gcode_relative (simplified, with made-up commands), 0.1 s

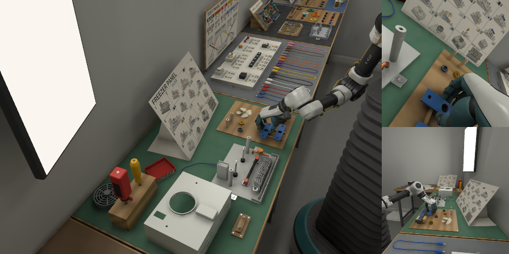R 355 -381 19, 0 0 -100, 49 -87 0, 25, tips 16 27 124, 21 67 125, 4 67 125, -13 66 121, -28 63 109. Base. Camera 1183 322 927, -41 -65 -64, -83 55 -3

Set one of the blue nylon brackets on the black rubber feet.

G91 G1 X3.0 Y1.6 Z6.7 A0.0 B0.0 C0.0 S9.7
